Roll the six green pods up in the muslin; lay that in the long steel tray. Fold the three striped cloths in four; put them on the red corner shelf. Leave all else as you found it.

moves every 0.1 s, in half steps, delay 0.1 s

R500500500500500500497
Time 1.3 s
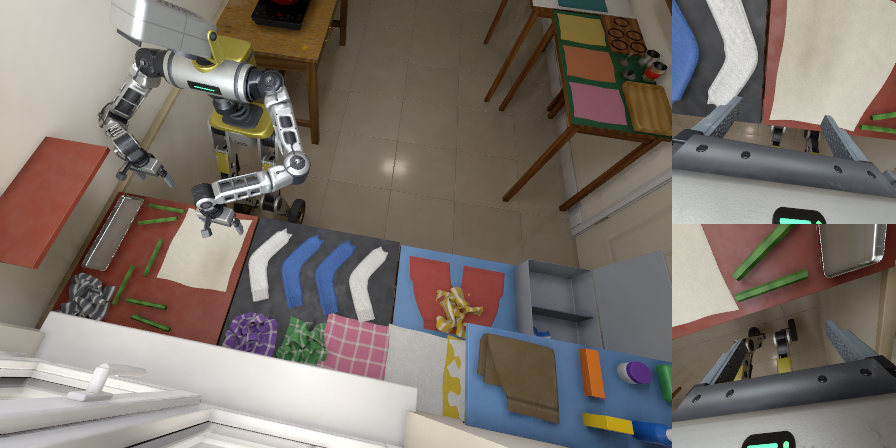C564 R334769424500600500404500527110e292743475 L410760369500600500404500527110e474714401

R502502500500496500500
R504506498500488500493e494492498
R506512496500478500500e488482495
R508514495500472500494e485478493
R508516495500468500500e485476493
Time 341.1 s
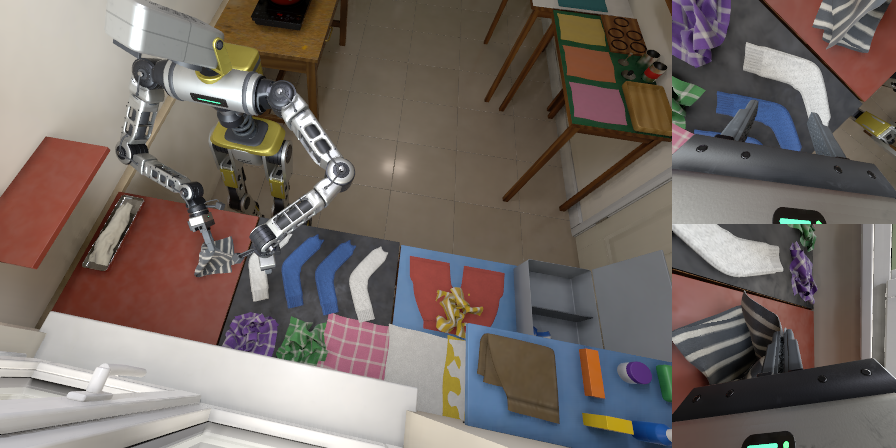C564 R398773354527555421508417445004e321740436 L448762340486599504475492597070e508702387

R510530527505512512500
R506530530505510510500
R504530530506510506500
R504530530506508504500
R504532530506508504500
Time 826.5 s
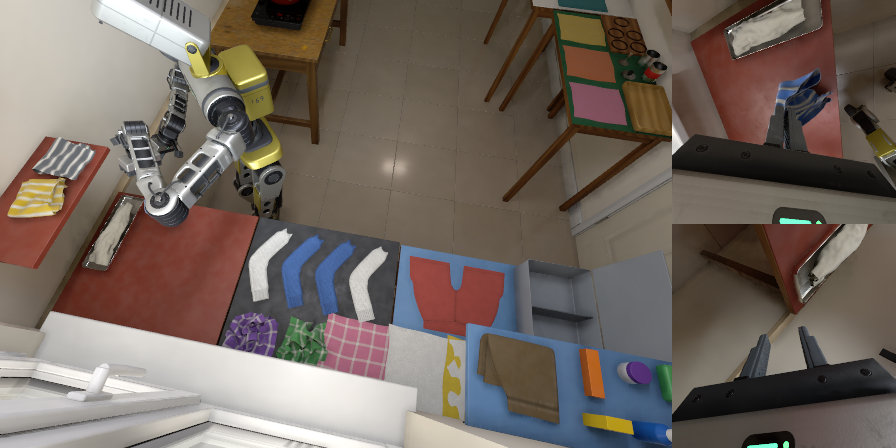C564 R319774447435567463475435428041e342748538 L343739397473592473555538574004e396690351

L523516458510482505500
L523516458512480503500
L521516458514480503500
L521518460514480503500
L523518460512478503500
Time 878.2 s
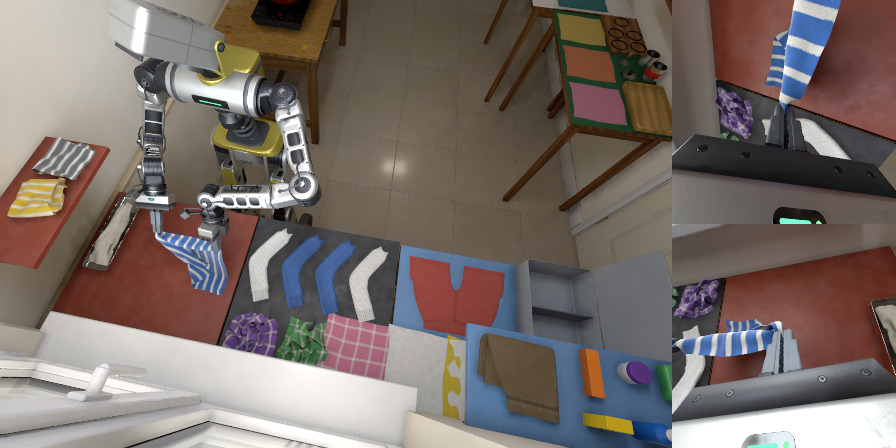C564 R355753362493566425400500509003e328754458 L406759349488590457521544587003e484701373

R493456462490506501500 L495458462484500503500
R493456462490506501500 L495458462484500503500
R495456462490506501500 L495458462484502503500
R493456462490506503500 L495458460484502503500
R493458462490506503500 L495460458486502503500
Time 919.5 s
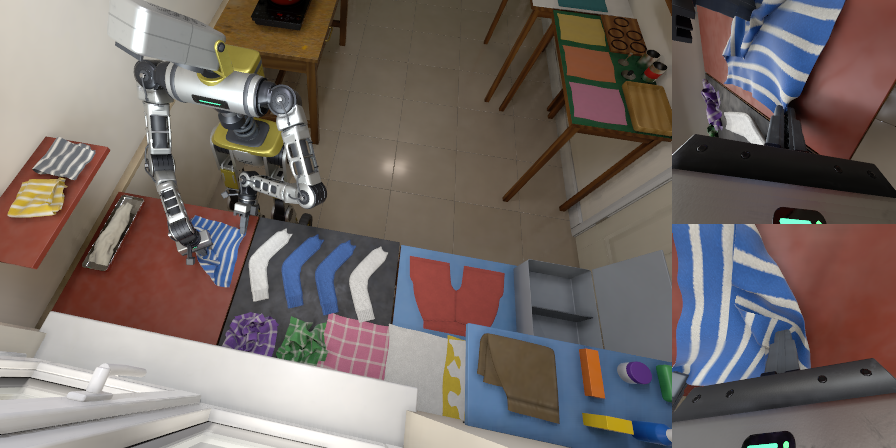C564 R380798360500600499409499460000e348744425 L415795381481569431519572567003e486731388

R484504495
R479504493
R475504492
R473504490
R471504488
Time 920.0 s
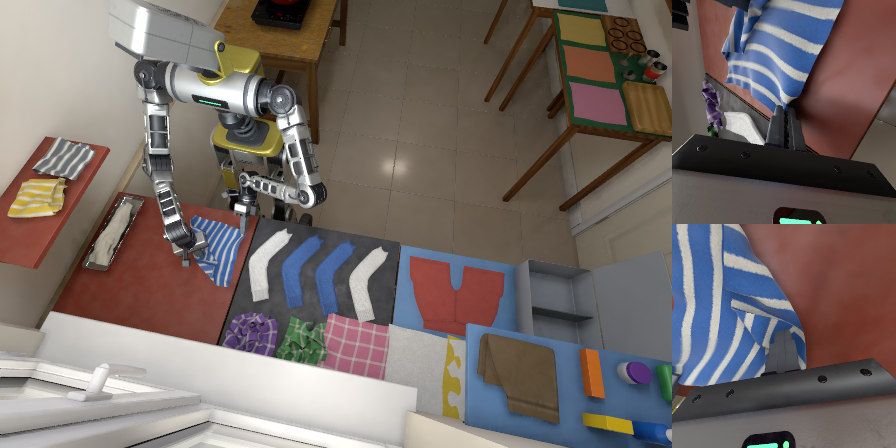C564 R377798359500600500409500459000e347743424 L415795381481569431519572567003e486731388

R471504488
R471504488
R471504488
R469504490
R471504490
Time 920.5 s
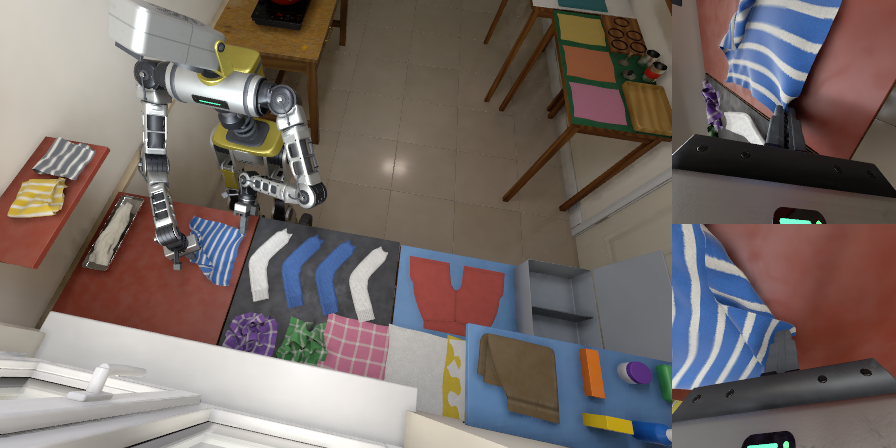C564 R370798355500600500409500459000e344741423 L415795381481570431519572567003e486731388

R471504488
R473504488
R475504492
R479504493
R488504495
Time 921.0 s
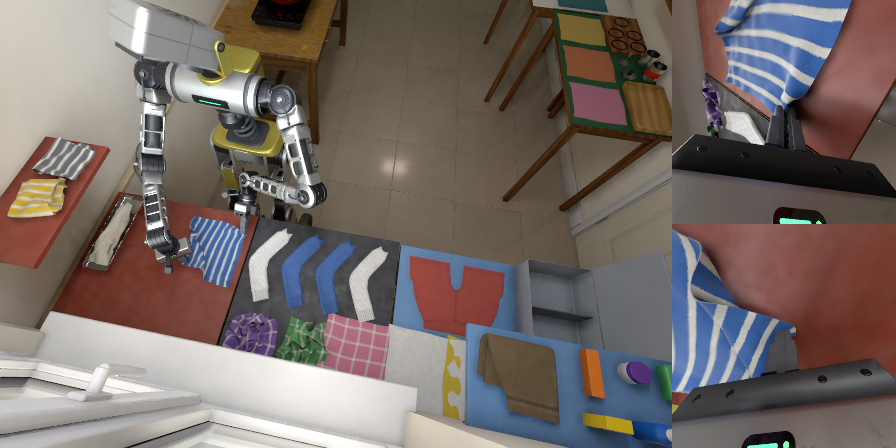C564 R363798353500600500409500459000e342739421 L415795381481570431519572567003e486731388

hold
hold
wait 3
R496504500
R494504498
R490504495
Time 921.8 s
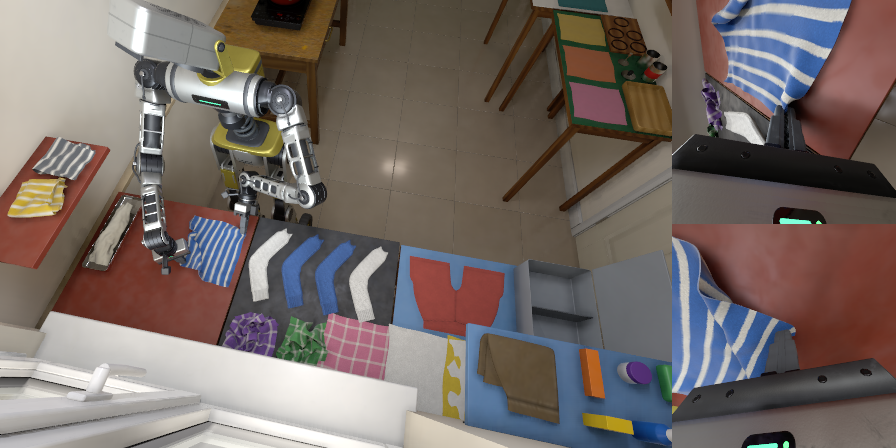C564 R362798352500600500409500459000e342739421 L415795381481570431519572567003e486731388

R485504493
R479504492
R475504492
R473504490
R473504490
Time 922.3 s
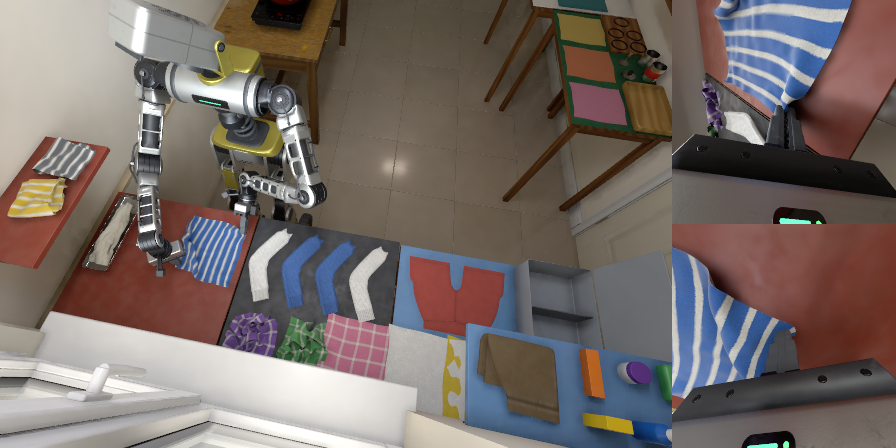C564 R357798350500600500409500459000e341737420 L415795381481570431519572567003e486731388

R473504490
R471504490
R473504490
R475504490
R477504492
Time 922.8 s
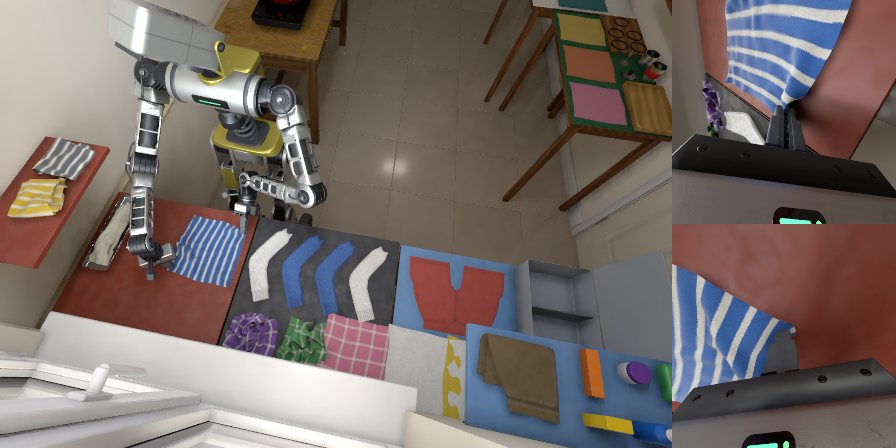C564 R350798347500600500409500459000e340734418 L415795381481570431519572567003e486731388

R479504492
R481504493
R486504495
R488504497
hold
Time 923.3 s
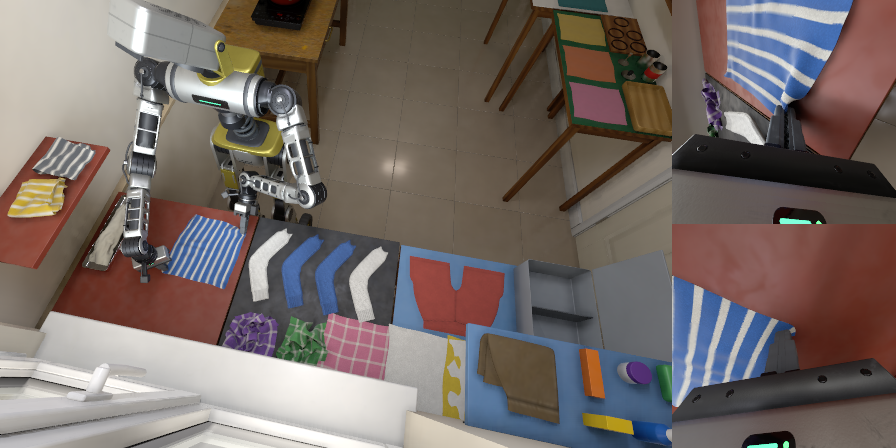C564 R346798345500600500409500459000e339732416 L415795381481570431519572567003e486731388

hold
hold
L500500500508500499500
L500500498516500497500e503482488
L500502496525500492500
L500504498533500490500
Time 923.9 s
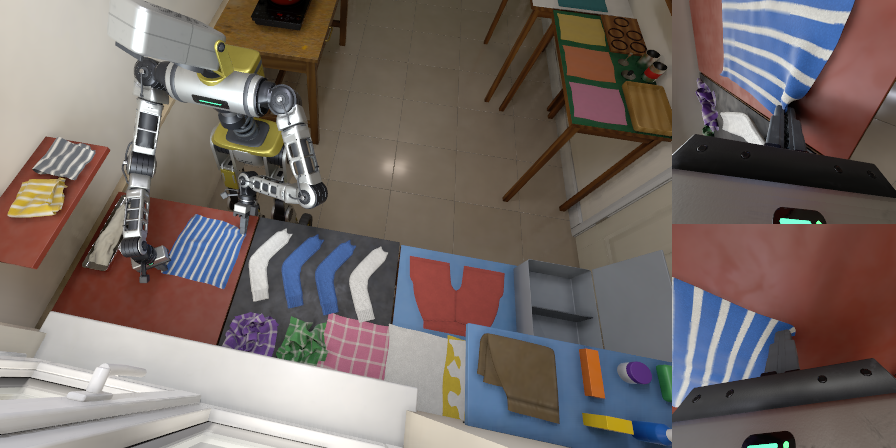C564 R346798345500600500409500459000e339732415 L415795381482574435519568571003e486730387

L498502498535500489500
L498500498535500491500
L500500498535500491500
L500502500535500489500
L500504498535500489500
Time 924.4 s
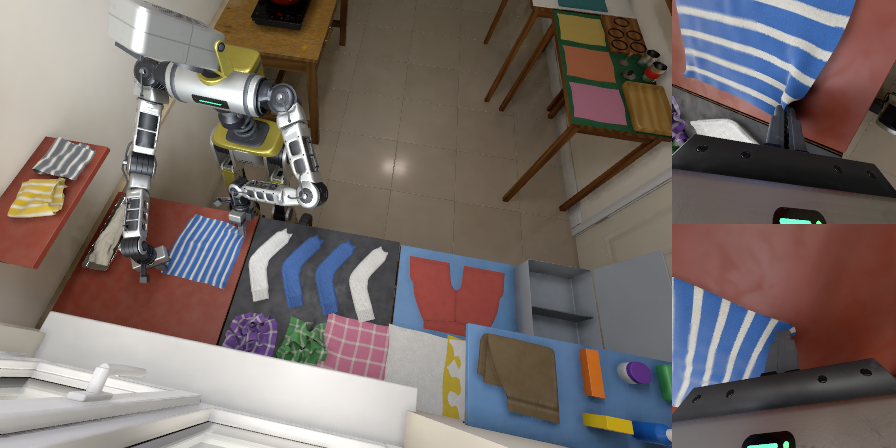C564 R346798345500600500409500459000e339732415 L415795380489592462524539589003e487723383

L498504498535500491500e489478485
L500504498535500491500
L500504498535500489500
L500504498535500489500
L498502498535500489500
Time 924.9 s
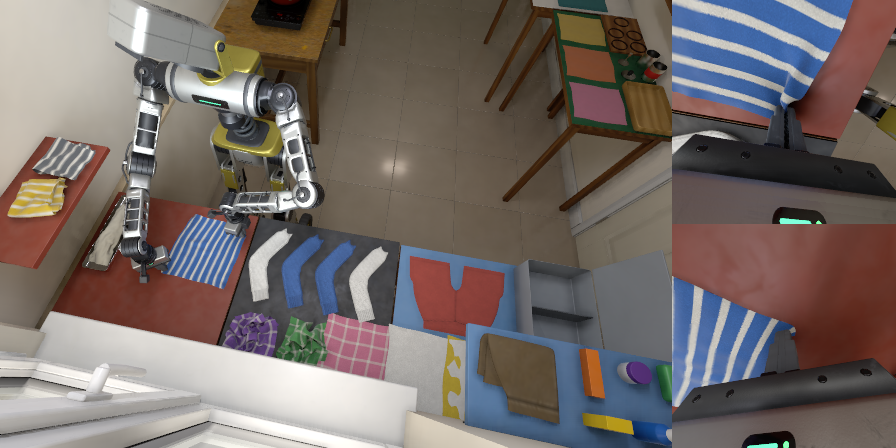C564 R346798345500600500409500459000e339732415 L415797380499600495527506596003e484718379

L500502498535500489500
L500502498533500492500
L500502498528500494500
L498502498520500495510
L500500500510500497509
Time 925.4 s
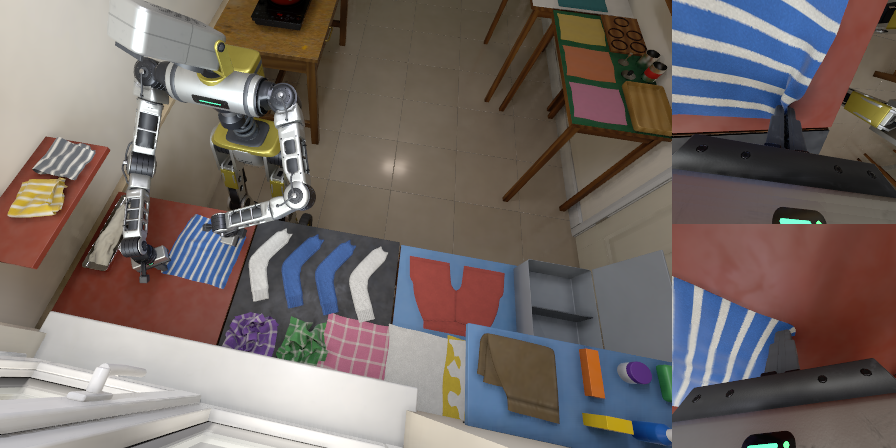C564 R346798345500600500409500459000e339732415 L415797379507596526526473593003e477718378

L500500500502500500516
L500498500
L500494498498500500509
L500486496492500501500
L500476496484500503494
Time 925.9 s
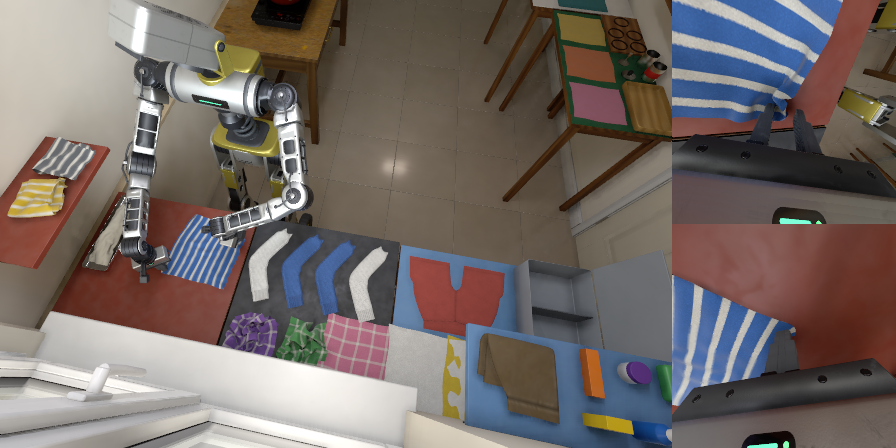C564 R346798345500600500409500459000e339732415 L415796379508595529526470592028e476719378

L500472502478500506500
L502474506478500506500e522476494
L500484504486500505500
hold
hold
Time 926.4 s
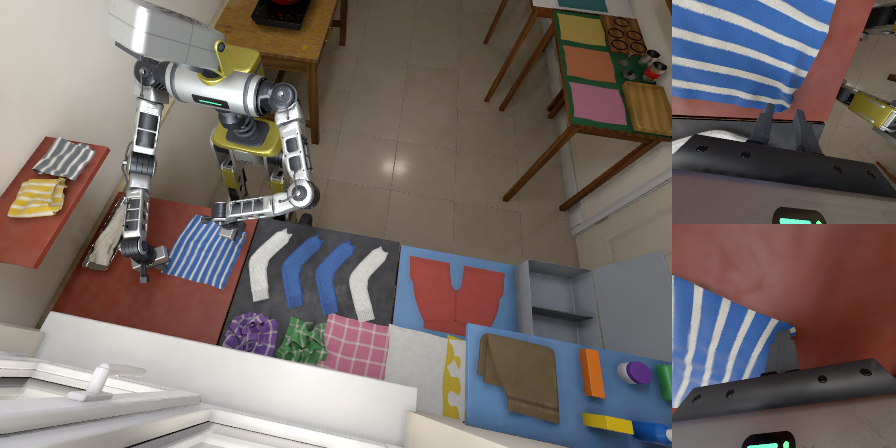C564 R346798345500600500409500459000e339731415 L415790379503599513527487595023e482714377

hold
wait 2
R500494504500502500510 L497498492492500501509
R505482510500502500516 L495494482484500503522
R512472521500496500500 L492492469482500505500
R517470539500488500518 L489494459486500505507
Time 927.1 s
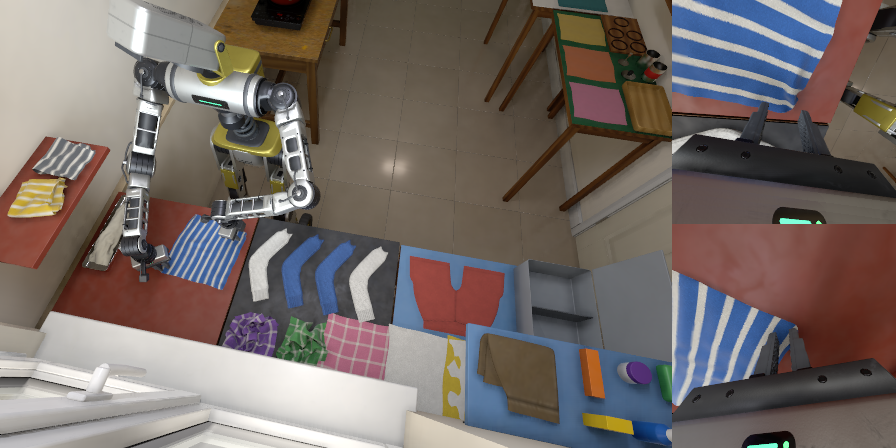C564 R346796345500600500408500460016e338733417 L414789377502600507527492596044e482713377

R518476553500480500500 L486498451492500503500
R519482563502472500505 L486500451496500500500
R516490553502466500500 L489500463
R509498535502466500500 L492502475
R506502526502466500500 L495504480
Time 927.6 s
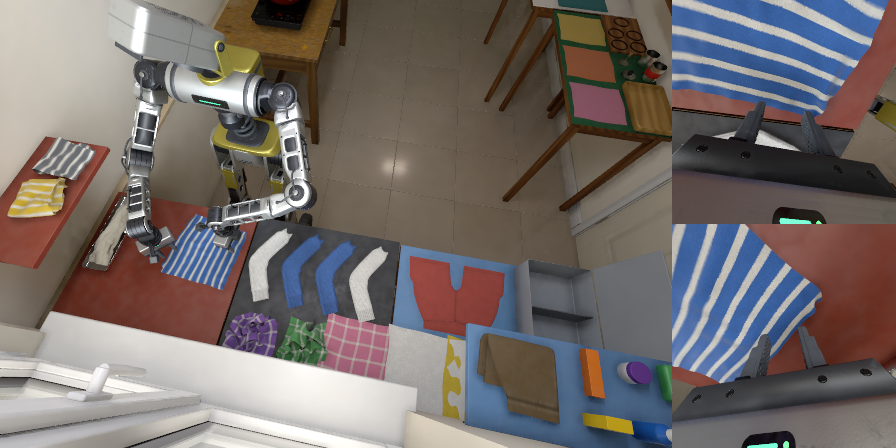C564 R351790359499600500419499442039e330740428 L411788366500600500527500596051e479712376

R504502524500466498506 L495504484
R502502522500466498500 L495504486
R504502522500466500503 L497504484
R504504522500466500500 L497506484
R504504522502466500500 L495506486
